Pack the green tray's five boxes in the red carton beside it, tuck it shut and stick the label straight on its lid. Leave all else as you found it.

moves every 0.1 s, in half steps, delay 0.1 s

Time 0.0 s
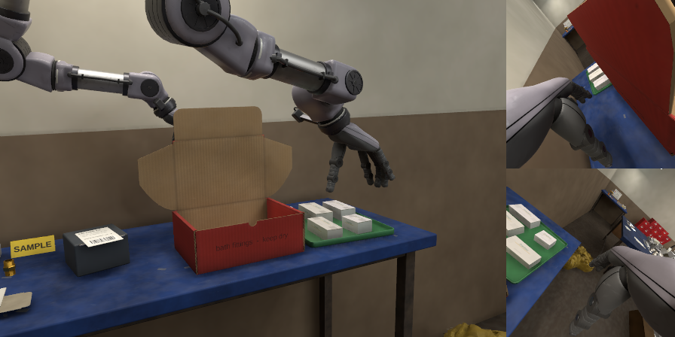C509 R552542459500600500590500543096t515488623i526605624m505606625r484606622l460602603e479467390 L456534524500600500410500457096t515512623i526395624m505394625r484394622l460398603e365469475

hold
R501500497
R506504490500504496500
R515508475501508490500
R524512458500512484500
R535514440501516478500
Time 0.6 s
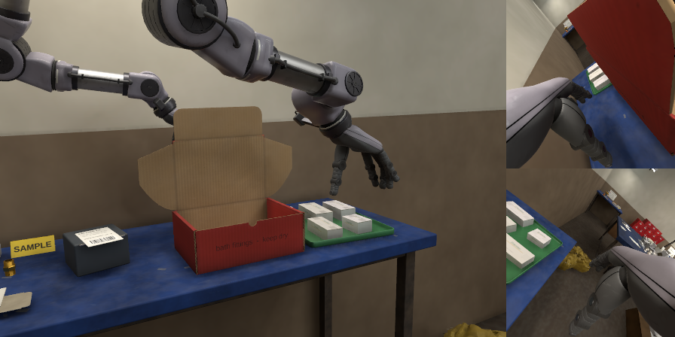C509 R555544456505600500592495539096t515488623i526605624m505606625r484606622l460602603e478468389 L456534524500600500410500457096t515512623i526395624m505394625r484394622l460398603e365469475

R538512427504516472500
R539508415505514465500
R535504405505512460500
R532496400508508458500
R521486400512500456500
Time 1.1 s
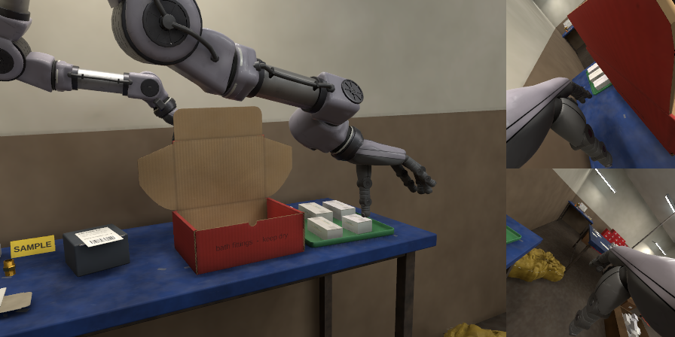C509 R566545433535594502590465526096t515488623i526605624m505606625r484606622l460602603e471474378 L456534524500600500410500457096t515512623i526395624m505394625r484394622l460398603e365469475

R503480406511488459500
R485476411511478463500
R468476421509470472500
R447480429505462481500e437506416
R429486433502456492500e439496415
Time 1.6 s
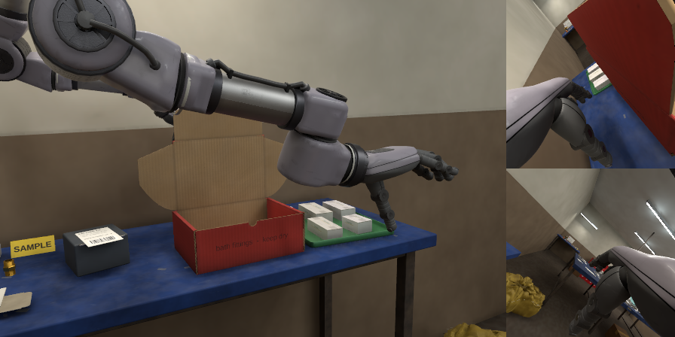C509 R563539410561577520568436536096t515488623i526605624m505606625r484606622l460602603e457479357 L456534524500600500410500457096t515512623i526395624m505394625r484394622l460398603e365469475

R414492436496454505500
R407500436490456515500
R400508431485460525500
R401510426479466531500
R402510423473472534500
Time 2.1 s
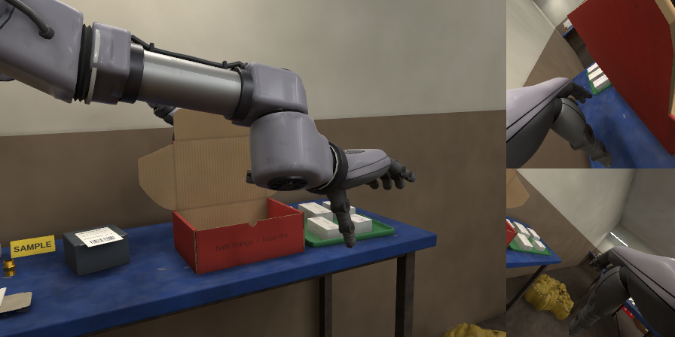C509 R538539393539585535555448565096t515488623i526605624m505606625r484606622l460602603e440476334 L456534524500600500410500457096t515512623i526395624m505394625r484394622l460398603e365469475

R412508420471482533500
R422504421470488531500
R434498427469494527500
R448494435474498522500
R461494444476500519500
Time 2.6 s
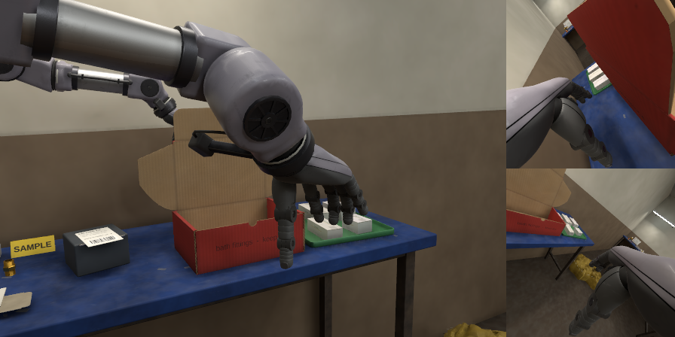C509 R515540371509599513555484582096t515488623i526605624m505606625r484606622l460602603e430468317 L456534524500600500410500457096t515512623i526395624m505394625r484394622l460398603e365469475

R472494456481502511500
R481494472488502507500
R488496484493502504500
R497498495497500502500
hold
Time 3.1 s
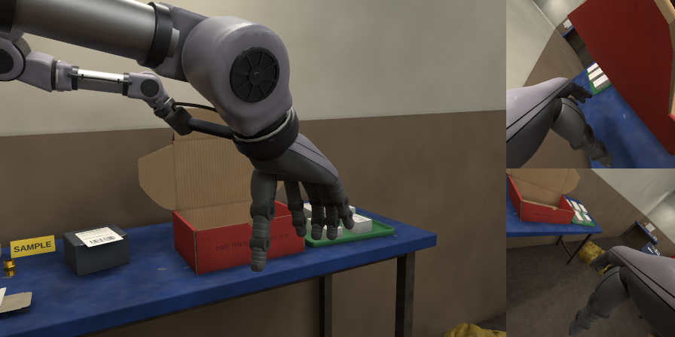C509 R508539361500600500557500582096t515488623i526605624m505606625r484606622l460602603e426463311 L456534524500600500410500457096t515512623i526395624m505394625r484394622l460398603e365469475

hold
L503500501500502500500
L517494509500508500500
L536488518500516500500
L557482530500526500500
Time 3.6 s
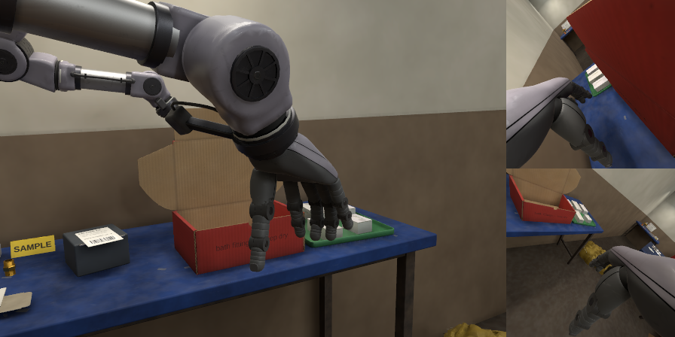C509 R508539362500600500556500583096t515488623i526605624m505606625r484606622l460602603e426463311 L459533526500600500408500461096t515512623i526395624m505394625r484394622l460398603e367469476

L572478537500532500500
L582474542500536500500
L582474542500538500500
L577476541500536500500
L569478536500532500500
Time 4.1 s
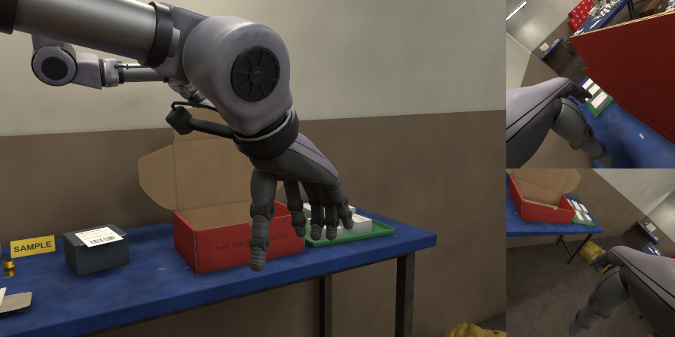C509 R508539362500600500556500583096t515488623i526605624m505606625r484606622l460602603e426463311 L479527536500600500400500492096t515512623i526395624m505394625r484394622l460398603e386471489

L552484525500524500500
L533490518500514500500
L516496507500506500500
L505498501
hold
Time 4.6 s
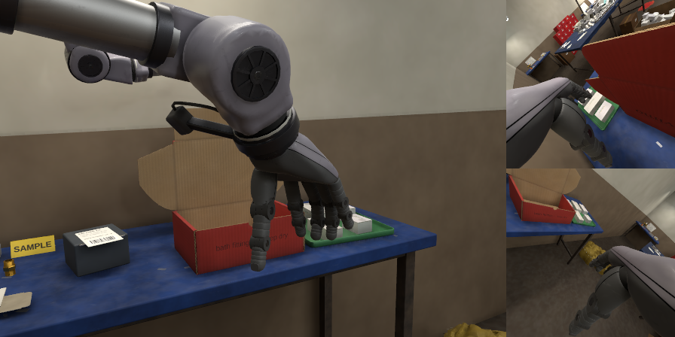C509 R508539362500600500556500583096t515488623i526605624m505606625r484606622l460602603e426463311 L489524541500600500400500508096t515512623i526395624m505394625r484394622l460398603e402469496

hold
E498500
E482500
E453500
E419500
E391500
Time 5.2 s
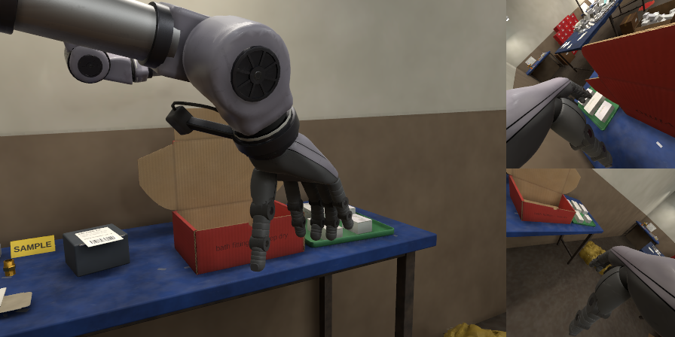C509 R508539362500600500556500583096t515488623i526605624m505606625r484606622l460602603e426463311 L489524541500600500400500508096t515512623i526395624m505394625r484394622l460398603e402470496

E379500
E382500
E405500
E440500
hold
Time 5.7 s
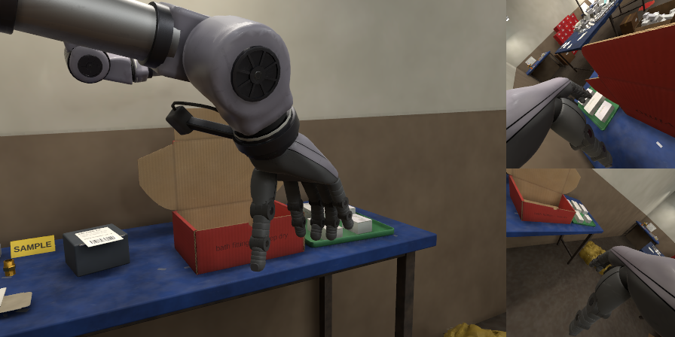C509 R508539362500600500556500583096t515488623i526605624m505606625r484606622l460602603e426463311 L489524541500600500400500508096t515512623i526395624m505394625r484394622l460398603e402470496

hold
hold
hold
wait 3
B500499502
B500496506
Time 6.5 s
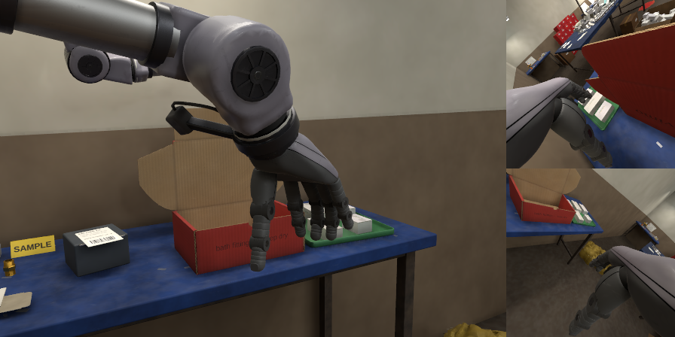C509 R508539362500600500556500583096t515488623i526605624m505606625r484606622l460602603e426463311 L489524541500600500400500508096t515512623i526395624m505394625r484394622l460398603e402470496

B500493510
B500490515
B500488519
B500485524
B500482528
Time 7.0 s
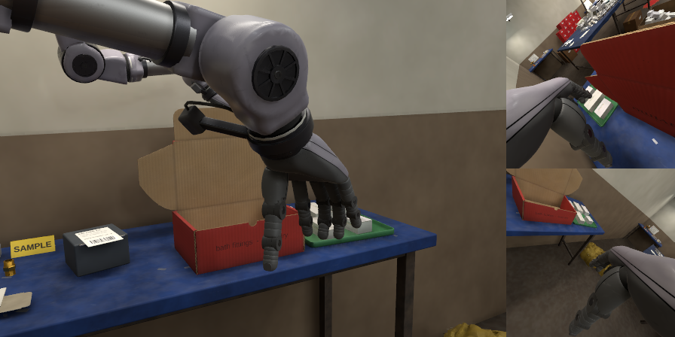C509 R512539362500600500553500585096t515488623i526605624m505606625r484606622l460602603e432463308 L485524540500600500400500503096t515512623i526395624m505394625r484394622l460398603e399470492

B500479533
B500477536
B500474540
B501471544
B501469548
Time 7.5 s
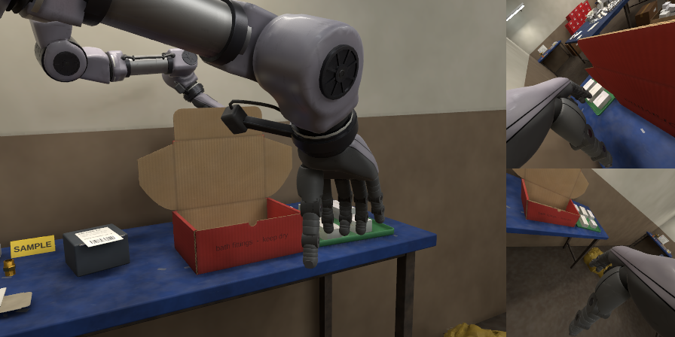C509 R521539364500600500541500591096t515488623i526605624m505606625r484606622l460602603e449463300 L472524537500600500400500490096t515512623i526395624m505394625r484394622l460398603e393470478

B501466552
B501464555
B501462559
B501460563
B502458566
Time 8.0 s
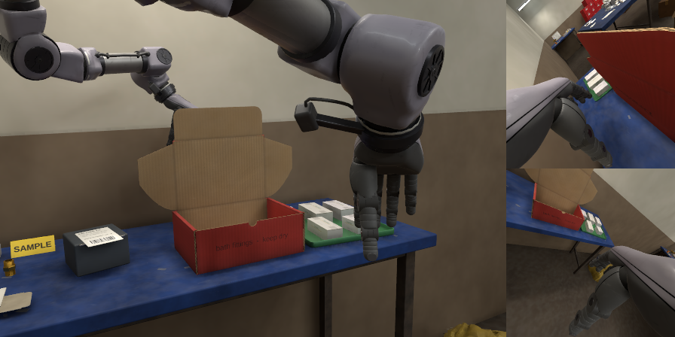C509 R536539369500600500522500597096t515488623i526605624m505606625r484606622l460602603e478463292 L453524529500600500404500471096t515512623i526395624m505394625r484394622l460398603e388470456

B502455569
B502454571
B502453573
B503452575
B503450577
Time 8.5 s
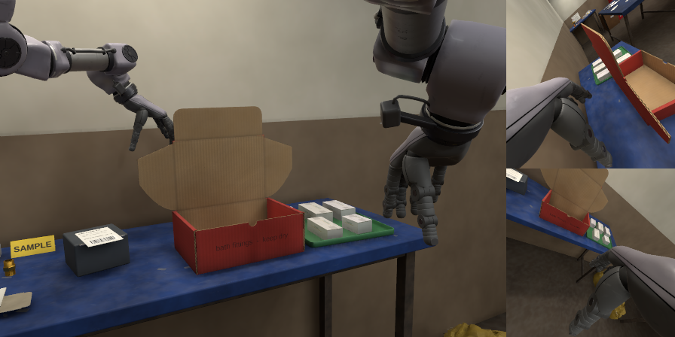C509 R553539381500600500496500600096t515488623i526605624m505606625r484606622l460602603e518463291 L431524513500600500416500447096t515512623i526395624m505394625r484394622l460398603e387470425

B503449578
B503448582
B503448581
B503446584
B503445585
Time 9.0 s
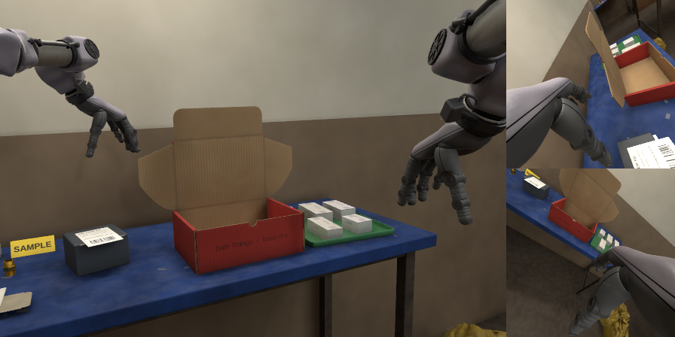C509 R568539399500600500466500594096t515488623i526605624m505606625r484606622l460602603e561463303 L412524489500600500435500424096t515512623i526395624m505394625r484394622l460398603e397470392

B503444587
B503444586
B503444587
B503444588
B503444587
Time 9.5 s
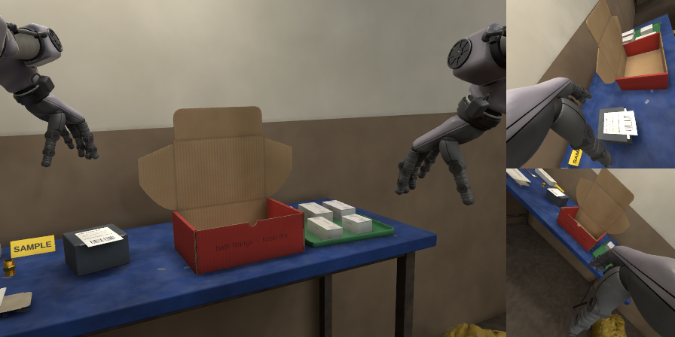C509 R578539423500600500438500578096t515488623i526605624m505606625r484606622l460602603e602463330 L401524457500600500464500407096t515512623i526395624m505394625r484394622l460398603e418469360

B504445585
B504445586
B503446583
B503447583
B503447582
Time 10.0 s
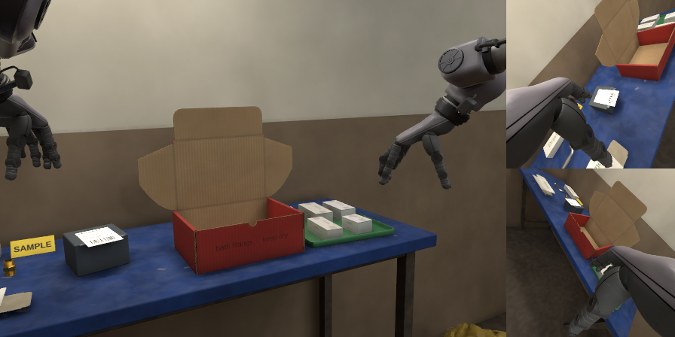C509 R579539449500600500416500554096t515488623i526605624m505606625r484606622l460602603e632463368 L401524424500600500496500400096t515512623i526395624m505394625r484394622l460398603e448469338

B503448581
B502449580
B502451577
B502452574
B502453573
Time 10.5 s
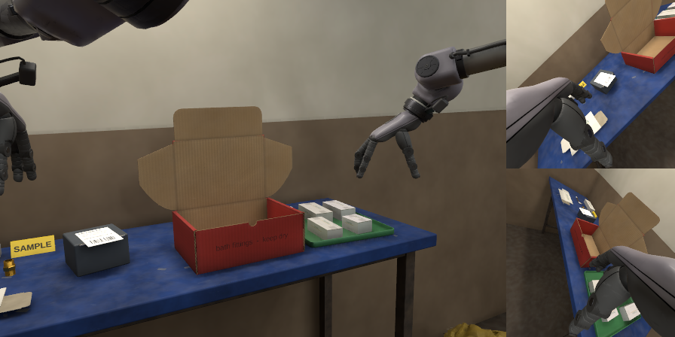C509 R572539473500600500403500523096t515488623i526605624m505606625r484606622l460602603e649463419 L411524391500600500529500404096t515512623i526395624m505394625r484394622l460398603e488470325

B502454571
B502456567
B502458564
B502460563
B501463558
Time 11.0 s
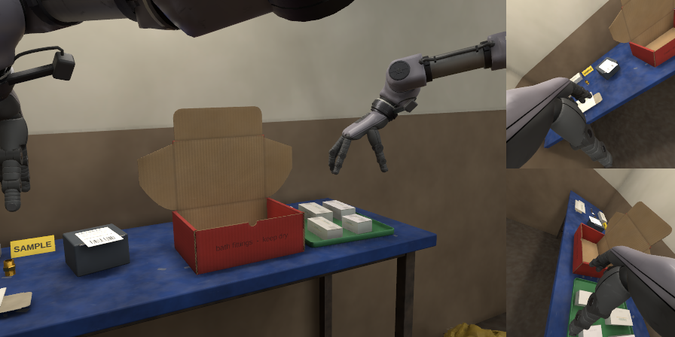C509 R562539489500600500400500499096t515488623i526605624m505606625r484606622l460602603e650463451 L425524372500600500551500414096t515512623i526395624m505394625r484394622l460398603e512469325

B501466554
B501467551
B501469547
B500471544
L500500500 B500475539
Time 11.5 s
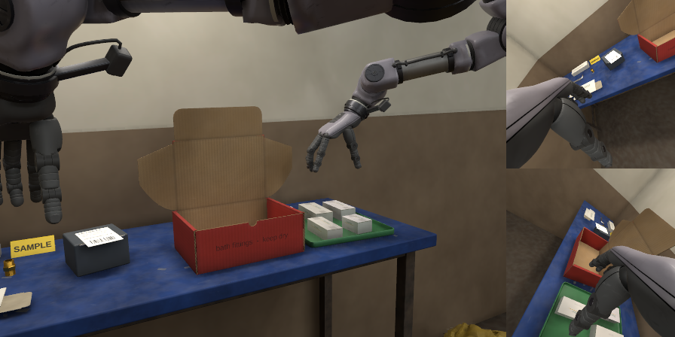C509 R550539501500600500402500479096t515488623i526605624m505606625r484606622l460602603e645463481 L441524358500600500567500426096t515512623i526395624m505394625r484394622l460398603e535470330

B500478536
B500480532
B500482528
B500484523
B500487519
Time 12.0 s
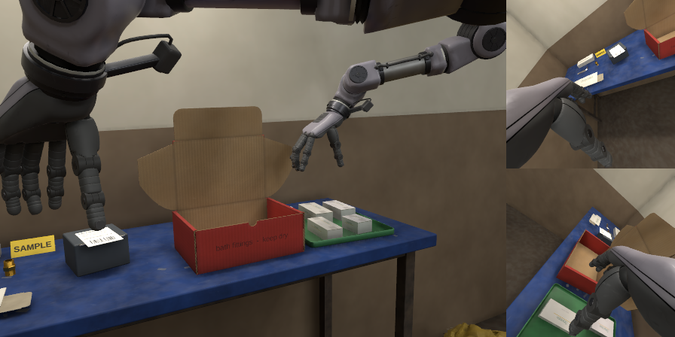C509 R542539507500600500406500466096t515488623i526605624m505606625r484606622l460602603e637463502 L453524350500600500577500436096t515512623i526395624m505394625r484394622l460398603e551470336

B500491515
B500494510
B500497505
hold
hold
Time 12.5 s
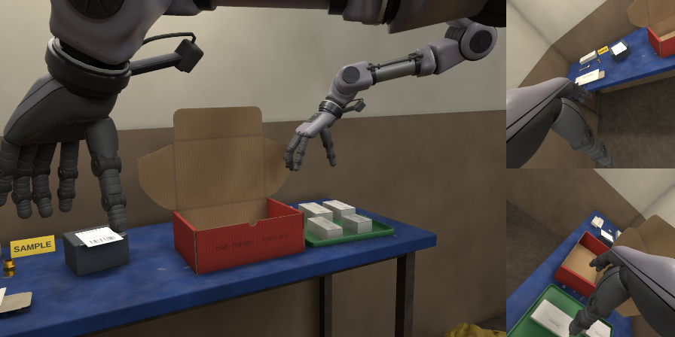C509 R539539508500600500408500462096t515488623i526605624m505606625r484606622l460602603e635463506 L456524348500600500579500439096t515512623i526395624m505394625r484394622l460398603e554470337

hold
R500508500e500510500 L500510500e500510500
R500524500e500524500 L500524500e500524500
R500536500e500536500 L500536500e500536500
R500534500e501536502 L500534500e500536500
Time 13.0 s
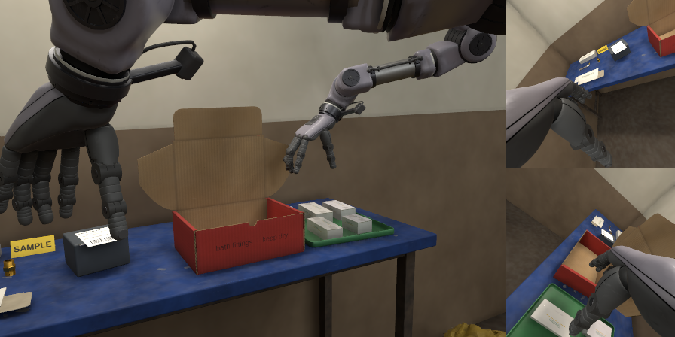C509 R539542508500600500408500462096t515488623i526605624m505606625r484606622l460602603e635466506 L456527348500600500579500439096t515512623i526395624m505394625r484394622l460398603e554472337

R500524500e501526502 L500524500e502528499
R500512500
L500502500
hold
hold
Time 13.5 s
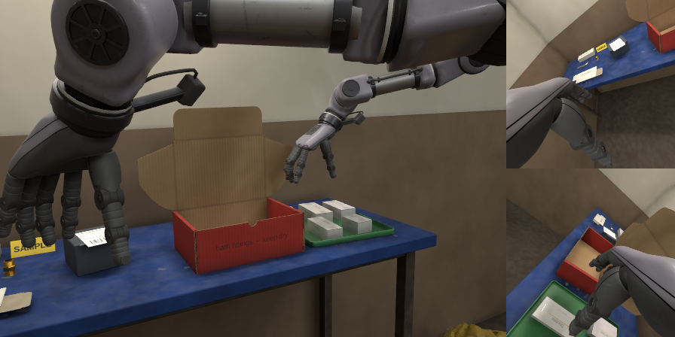C509 R539547508500600500408500462096t515488623i526605624m505606625r484606622l460602603e635471506 L456532348500600500579500439096t515512623i526395624m505394625r484394622l460398603e554478337

hold
R519504509t500502501i500498501m500498500r500498500l500498501
R541510517500498500500t500505501i499495501m500494500r501494500l501496502
R563516527t500508501i499492501m500491500r501491500l501494503
R575520531500496500500t500510501i499490500m500490500r501490500l501494503
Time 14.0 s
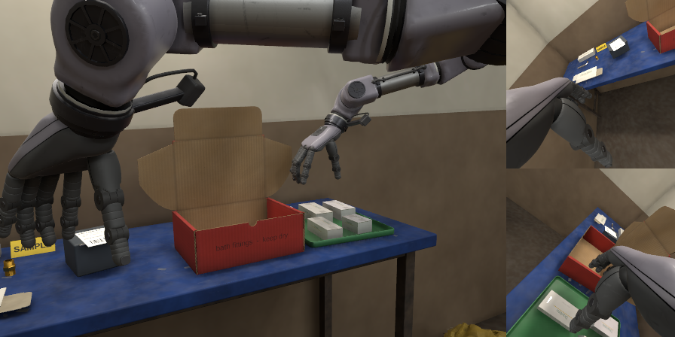C509 R544548511500600500408500461094t515492624i525601626m505602625r484602622l461599605e638468509 L456532348500600500579500439096t515512623i526395624m505394625r484394622l460398603e554478337

R582526533t500510500i499490500m500490500r501490500l501494503
R582530535500498500500t500511500i499490500m500489500r501490500l502493503
R580540534500496500500t500501500i500499500m500499500r500495500l501494502
R572550530t500512500i500494500m500496500r500495500l502493501
R548562521t500501500i500499500m500498500r500499500l500498500
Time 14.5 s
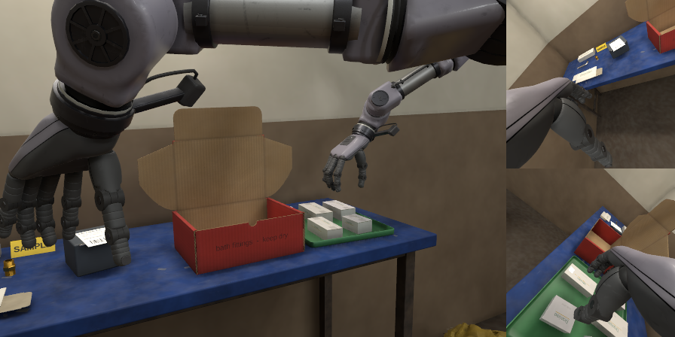C509 R568558520500600500409500458068t515506625i524588626m505590625r486587622l464587609e646454521 L456532348500600500579500439096t515512623i526395624m505394625r484394622l460398603e554478337

R526572511t500503500i500496500m500495500r500497500l500498500
R507560502t500509500i500495500
R502544499t501524497i499488499m500494499
R500524500t500498500i500500499m500499500
Ri500504500
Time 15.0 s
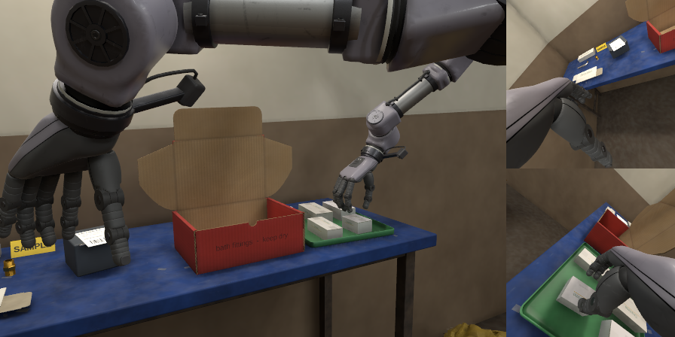C509 R571572521500600500409500458042t516524624i523578625m505583625r486585622l464585609e642461518 L456532348500600500579500439096t515512623i526395624m505394625r484394622l460398603e554478337

hold
hold
R500520500i500501500
R500538500
R499542498
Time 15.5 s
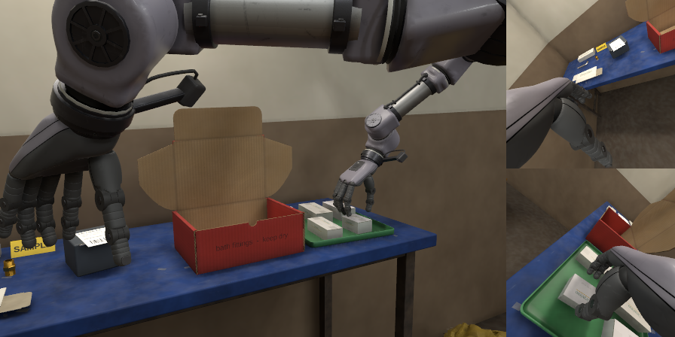C509 R571575522500600500409500458060t515509625i524584625m505584625r486585622l464585609e640463517 L456532348500600500579500439096t515512623i526395624m505394625r484394622l460398603e554478337

R500538500500498500500
R500524500
hold
hold
hold
hold
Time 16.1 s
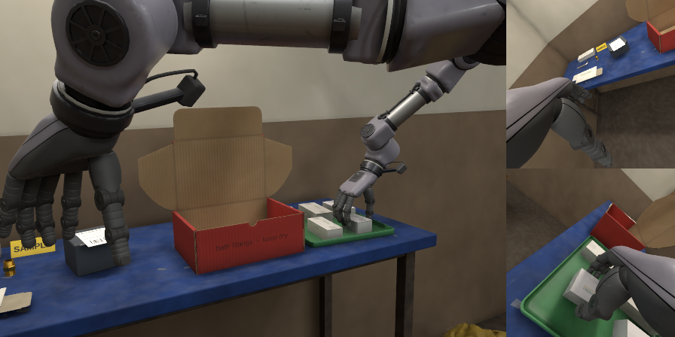C509 R571582521500600500410500457060t515509625i524584625m505584625r486585622l464585609e635468514 L456532348500600500579500439096t515512623i526395624m505394625r484394622l460398603e554478337

hold
Rt500502500i500497500m500496500r500497500l501497500
Rt500504500i500495500m500495500r500495500l501495500
Ri500495500m500495500r500495500l501495500
Rt500503500i500495500m500495500r500495500l501496500
Rt500503500i500495500m500495500r500495500l501495500
Rt500504500i500495500m500495500r500495500l501496500
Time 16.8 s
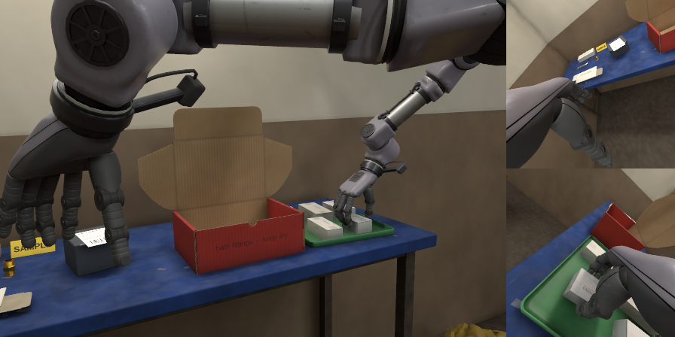C509 R571582521500600500410500457049t515513625i523578625m505577625r486578622l465578609e635468514 L456532348500600500579500439096t515512623i526395624m505394625r484394622l460398603e554478337

Rt500499500i500495500m500499500r500495500l501496500
Rt500504500i500499500r500495500l501496500
Rt500511498i500497499m500499499r500499500
Rt501517497i500495499m500497499r500499500
R500486500r500498499l500499500
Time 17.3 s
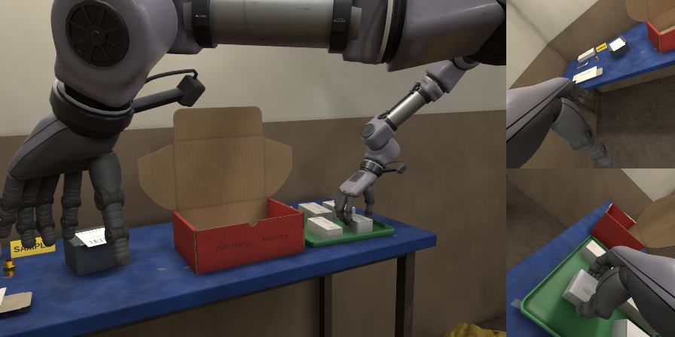C509 R571582521500600500410500457047t515513625i523575625m505575625r487574622l467572609e635468514 L456532348500600500579500439096t515512623i526395624m505394625r484394622l460398603e554478337

R500462500t500515498i499491499m500494499l500498500
R497436499
R491412497l500498500
R473406487r500498500
R451412476
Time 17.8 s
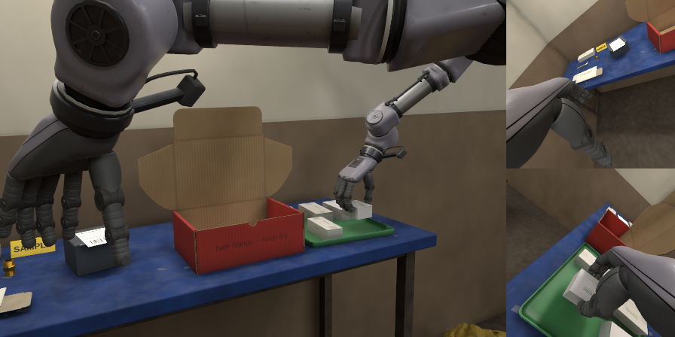C509 R570569521500600500410500457045t515515624i523575625m505575625r487574622l467570609e643459518 L456532348500600500579500439096t515512623i526395624m505394625r484394622l460398603e554478337

R431434465
R414458458500500500500
R406482454
R401494451
R404500452
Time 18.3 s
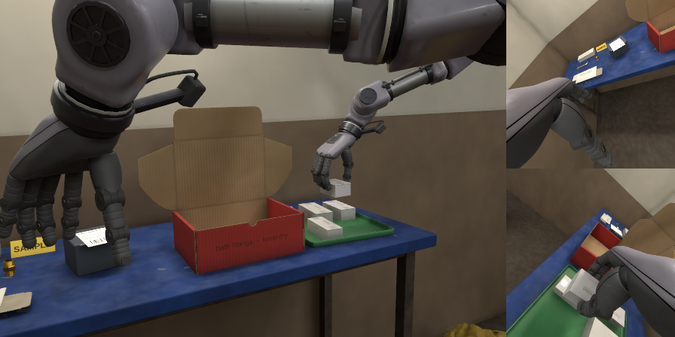C509 R548553510500600500410500457045t515515624i523575625m505575625r487575622l467569609e637469508 L456532348500600500579500439096t515512623i526395624m505394625r484394622l460398603e554478337

R404502452
R402502453
R402500453
R404500454
R414500458
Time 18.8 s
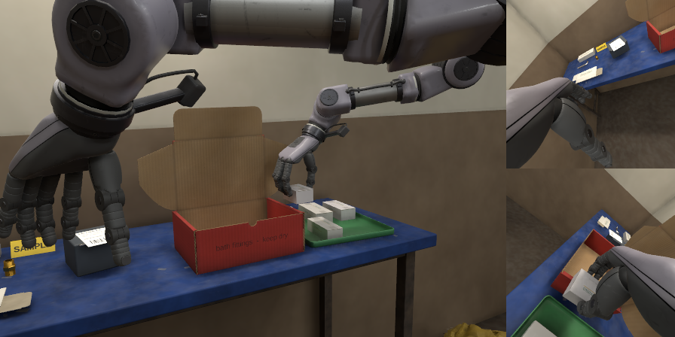C509 R524554499500600500410500457045t515515624i523575625m505575625r487575622l467569609e619482491 L456532348500600500579500439096t515512623i526395624m505394625r484394622l460398603e554478337

R431500467
R451500476
R473500487
R490500495
hold
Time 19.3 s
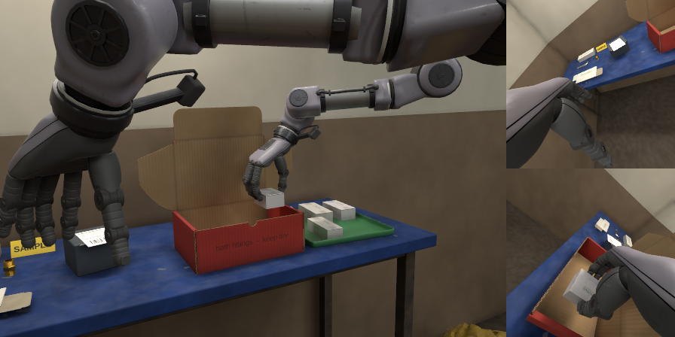C509 R508554491500600500410500457045t515515624i523575625m505575625r487575622l467569609e603486481 L456532348500600500579500439096t515512623i526395624m505394625r484394622l460398603e554478337

hold
R497524499500496500500t502515498r500497499
R492550496500494500500
R492570496500496500500
R497580497
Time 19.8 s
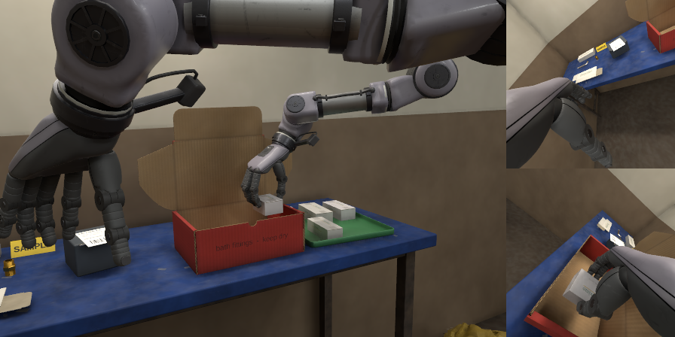C509 R507560490500600500411500455045t516515624i523575625m505575625r487574622l467569609e600487481 L456532348500600500579500439096t515512623i526395624m505394625r484394622l460398603e554478337

R500580500
R501574502
R501556502
R500538500
R500516500
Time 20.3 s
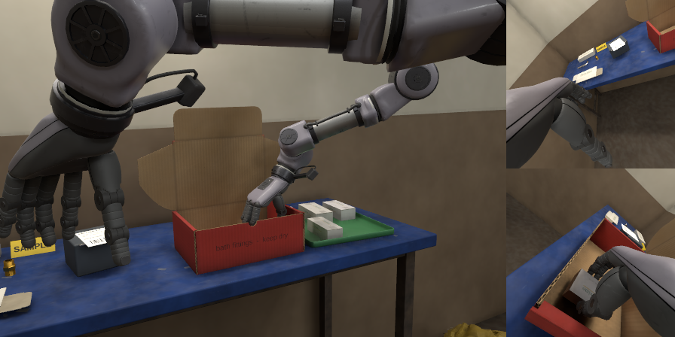C509 R506580490501600500411500454045t516515624i523575625m505574625r487574621l467569609e591487483 L456532348500600500579500439096t515512623i526395624m505394625r484394622l460398603e554478337

R500504500
hold
hold
R500498500t500512499i500494499m500497499r500499500
Rt500504500i500498500m500499500
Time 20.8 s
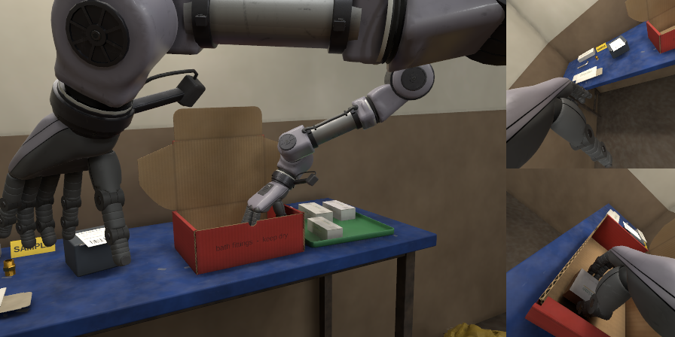C509 R506582490500600500411500454045t516515624i523575625m505575625r487574621l467569609e589487483 L456532348500600500579500439096t515512623i526395624m505394625r484394622l460398603e554478337

R500496500t500499500i500501500m500501500r500501500
R500492500l500501500
R500474500i500501500m500501500r500501500l500502500
R500454500t500499500i500501500m500501500r500501500
R500426500t500497500i500503500m500503500r500503500l499504500
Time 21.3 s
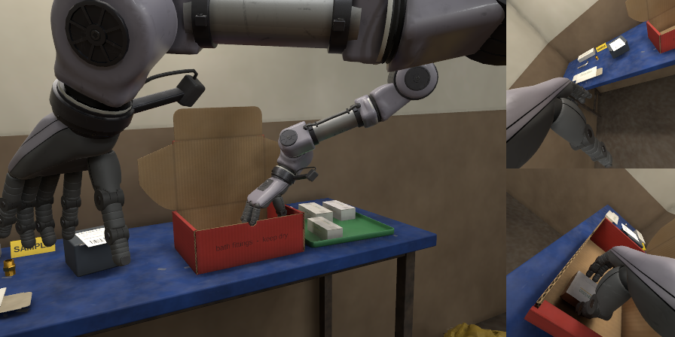C509 R506578490500600500411500454048t516513624i523576626m505576625r487575622l467571609e591487483 L456532348500600500579500439096t515512623i526395624m505394625r484394622l460398603e554478337

R504406501i501506500m500506500r499507500l498508500
R523406514500502500500t500499500l498510500
R548424527500504500500
R576456541499508498500l499504500
R591486549499510498500t499501500
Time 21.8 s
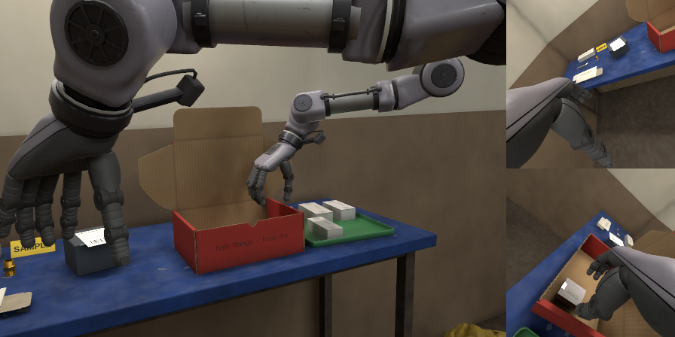C509 R513556494500600501410500456057t516511625i524582626m505582625r486582622l465582610e606486484 L456532348500600500579500439096t515512623i526395624m505394625r484394622l460398603e554477337

R598500553498510501500
R598502553498510501500
R596506554500510500500
R589518552500508500500
R564548537500506500500
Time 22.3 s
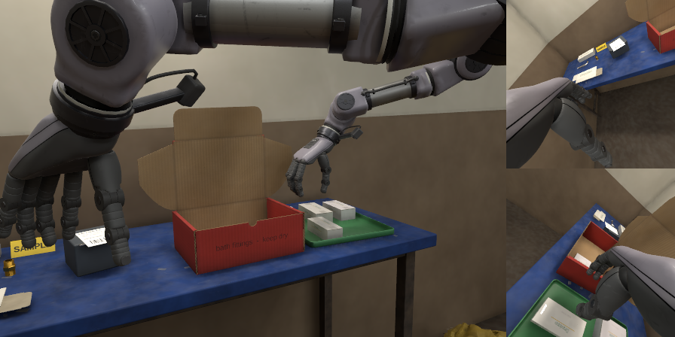C509 R539556508500600500406500465056t515511625i524582626m505582625r486582622l464583610e631475500 L456532348500600500579500439096t515512623i526395624m505394625r484394622l460398603e554477337

R538576520500504500500
R514572504
R503552501
R501530502
hold
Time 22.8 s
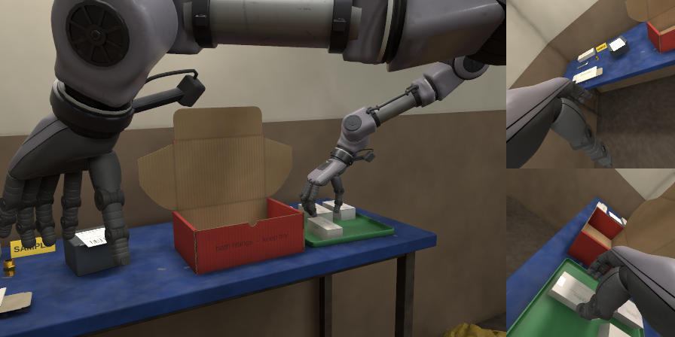C509 R547572512500600500405500467056t515511625i524582626m505582625r486582622l464583610e631475502 L456532348500600500579500439096t515512623i526395624m505394625r484394622l460398603e554478337

hold
hold
R500520500
R500540500502502499500
R499544498
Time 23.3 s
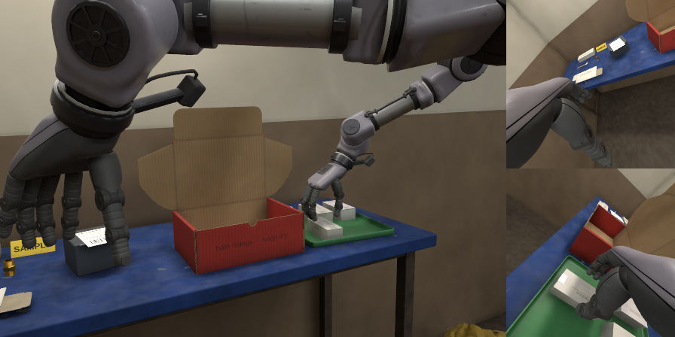C509 R547577512500600500405500468056t515511625i524582626m505582625r486582622l464583610e627477501 L456532348500600500579500439096t515512623i526395624m505394625r484394622l460398603e554478337

R499538498
R500522500
hold
hold
hold
Rt500504500i500497500m500496500r500497500l501497500
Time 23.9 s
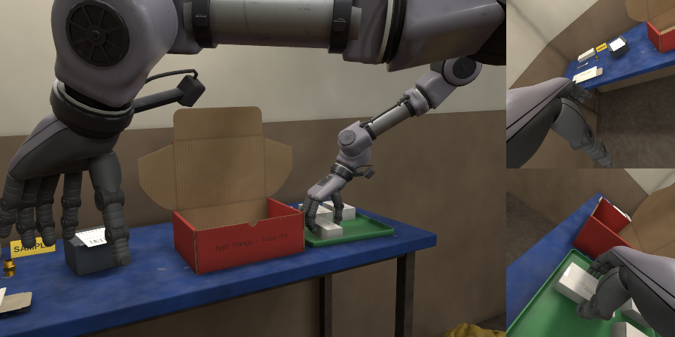C509 R547582512500600501405500468056t515511625i524582626m505582625r486582622l464583610e624479500 L456532348500600500579500439096t515512623i526395624m505394625r484394622l460398603e554478337

Rt500505500i500495500m500495500r500495500l501496500
Rt500505500m500495500l501496500
Rt500504500i500495500m500495500r500495500l501496500
Rt500504500i499495500m500495500r500495500l501496500
Rt501500500i499495500m500499500r500495500l501496500
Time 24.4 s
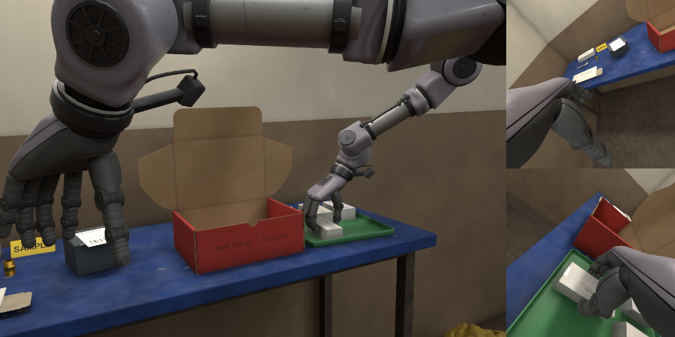C509 R547582512500600501405500468044t515517625i523576626m505576626r487576622l466577610e624479500 L456532348500600500579500439096t515512623i526395624m505394625r484394622l460398603e554478337

Rt500501500i500499500m500499500r500495500l501496500
Rt500507499i500498499m500498499r500499500l501495500
Rt500514498i500495499m500497499
Rt501517497i500493499m500496499r500499500
R500486500t501515497
